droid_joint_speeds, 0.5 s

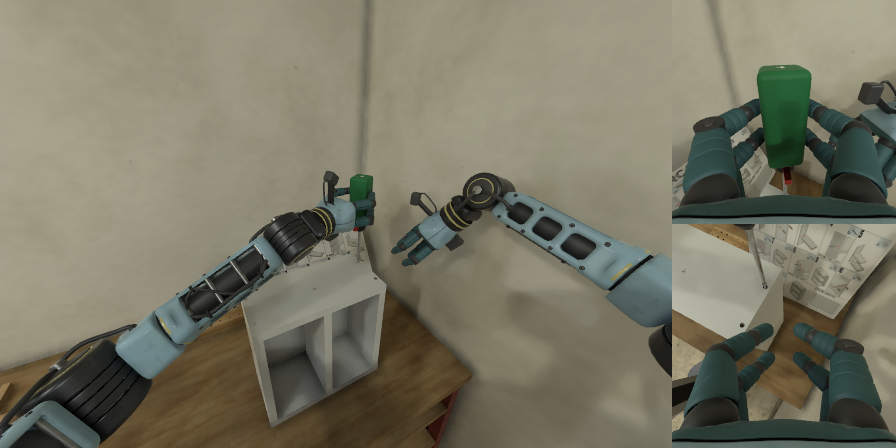R joints 95 40 -82 67 -72 69 -121, 649 -171 352, 35 51 -79, 83 -56 0, 20, tips 18 -18 131, 19 18 131, -19 18 131, -19 -19 131. L joints 70 17 -57 84 25 -32 126, 680 -64 470, 80 -60 -2, -60 -80 -3, 35, tips 19 24 129, 19 -27 131, -19 -26 131, -19 25 131. Torso joints 790. Base. Head -1 27. Camera 141 -1 681, 89 -1 -45, -1 -100 0

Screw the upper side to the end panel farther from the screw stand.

[0.00, 0.00, 0.00, 0.00, 0.00, 0.00, 0.00, 0.83, 0.000, 0.000, 0.000, 0.000, 0.000, 0.000, 0.000, 0.000, 0.000, 0.000, 0.000, 0.000, -0.01, 0.00, 0.00, 0.00, -0.01, 0.00, 0.00, 0.82, 0.000, 0.000, 0.000, 0.000, 0.000, 0.000, 0.000, 0.000, 0.000, 0.000, 0.000, 0.000, 0.000, 0.000, 0.000, 0.000, 0.00, 0.00]
